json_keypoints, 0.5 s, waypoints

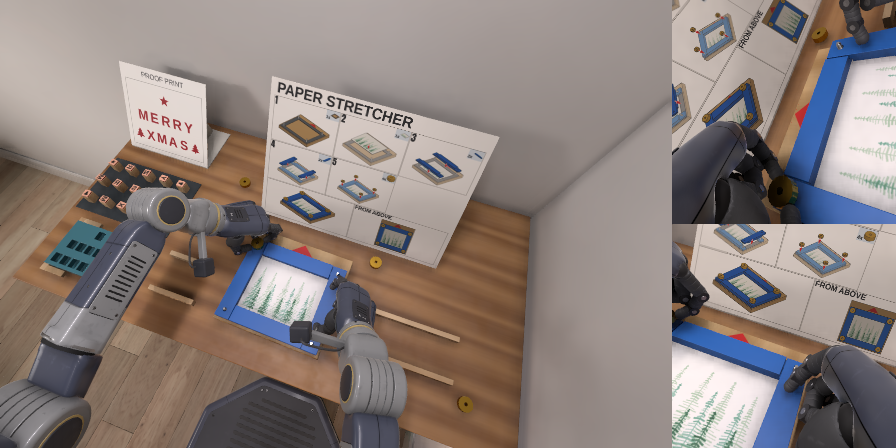R 405 -59 846, 1 43 -90, 100 -2 1, 46, tips 16 5 123, 15 88 124, 6 43 74, -10 40 66, -22 39 59. L 482 124 835, 0 0 -100, -71 70 0, 14, tips 19 -27 106, 17 -67 108, 6 -45 68, -10 -42 60, -22 -40 55. Base. Camera 261 -104 1470, 45 12 -88, 33 -94 4
{"right": {"points": [403.7, -110.9, 954.6, 372.4, -58.5, 846.2, 438.5, -59.9, 846.5], "thumb": [16.4, 4.8, 122.6], "index": [14.9, 88.3, 124.4], "middle": [6.4, 43.5, 74.4], "ring": [-9.8, 40.1, 66.2], "little": [-21.6, 39.0, 59.4]}, "left": {"points": [481.5, 123.6, 954.5, 469.3, 136.0, 834.6, 493.7, 111.9, 834.5], "thumb": [18.8, -26.9, 106.3], "index": [17.2, -66.9, 108.2], "middle": [6.3, -45.4, 67.7], "ring": [-9.8, -41.7, 60.0], "little": [-21.8, -40.5, 54.5]}, "base": [0.0, 0.0, 0.000]}

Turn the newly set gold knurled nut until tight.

{"right": {"points": [404.7, -110.3, 946.4, 369.8, -58.4, 838.5, 437.6, -59.8, 837.3], "thumb": [12.6, 5.1, 122.6], "index": [13.1, 93.2, 123.4], "middle": [6.4, 43.5, 74.6], "ring": [-9.8, 40.1, 66.3], "little": [-21.6, 38.8, 59.8]}, "left": {"points": [481.6, 124.3, 954.5, 474.9, 130.7, 834.5, 489.1, 116.6, 834.6], "thumb": [14.7, -35.0, 104.3], "index": [20.0, -57.4, 105.4], "middle": [6.3, -45.4, 68.3], "ring": [-9.8, -41.7, 60.8], "little": [-21.1, -40.5, 55.3]}, "base": [0.8, -0.3, -0.001]}
